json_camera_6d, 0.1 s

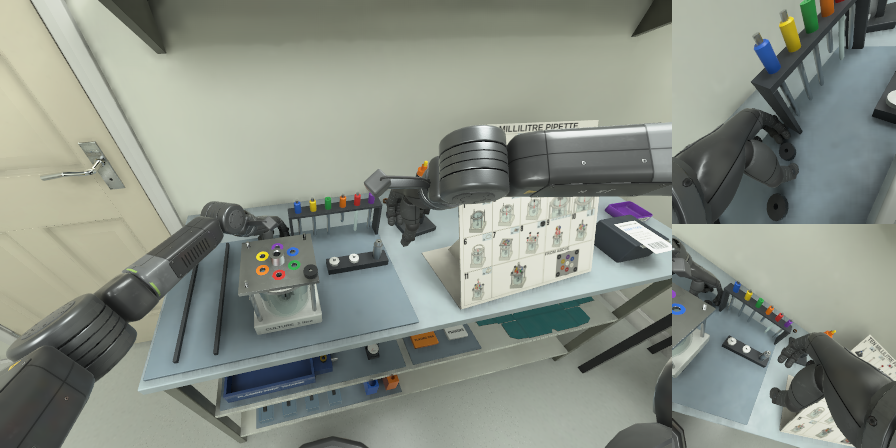R 122 10 504, -1 73 68, -13 -68 72, 40, tips 15 19 124, 24 74 125, 7 74 125, -10 40 66, -21 39 60. L -165 66 775, 19 76 62, -30 65 -70, 40, tips 15 -19 125, 24 -75 126, 6 -74 125, -10 -40 66, -21 -39 59. Base. Head -13 41. Camera 1404, 1 -73 -68
{"right": {"position": [0.122, 0.010, 0.504], "rotation": [-0.992, 0.084, -0.098, -0.129, -0.677, 0.724], "gripper": 0.040, "thumb": [0.015, 0.019, 0.124], "index": [0.024, 0.074, 0.125], "middle": [0.007, 0.074, 0.125], "ring": [-0.010, 0.040, 0.066], "little": [-0.021, 0.039, 0.060]}, "left": {"position": [-0.165, 0.066, 0.775], "rotation": [0.934, 0.053, -0.353, -0.300, 0.651, -0.697], "gripper": 0.040, "thumb": [0.015, -0.019, 0.125], "index": [0.024, -0.075, 0.126], "middle": [0.006, -0.074, 0.125], "ring": [-0.010, -0.040, 0.066], "little": [-0.021, -0.039, 0.059]}, "base": [0.000, 0.000, 0.000], "head": [-0.220, 0.721]}

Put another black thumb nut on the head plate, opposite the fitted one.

{"right": {"position": [0.122, 0.010, 0.504], "rotation": [-0.992, 0.085, -0.098, -0.129, -0.677, 0.724], "gripper": 0.041, "thumb": [0.015, 0.019, 0.124], "index": [0.024, 0.074, 0.125], "middle": [0.007, 0.075, 0.125], "ring": [-0.010, 0.040, 0.066], "little": [-0.021, 0.039, 0.060]}, "left": {"position": [-0.167, 0.067, 0.775], "rotation": [0.935, 0.054, -0.352, -0.300, 0.650, -0.698], "gripper": 0.041, "thumb": [0.015, -0.019, 0.125], "index": [0.024, -0.075, 0.126], "middle": [0.006, -0.075, 0.126], "ring": [-0.010, -0.040, 0.066], "little": [-0.021, -0.039, 0.059]}, "base": [0.000, 0.000, 0.000], "head": [-0.217, 0.721]}
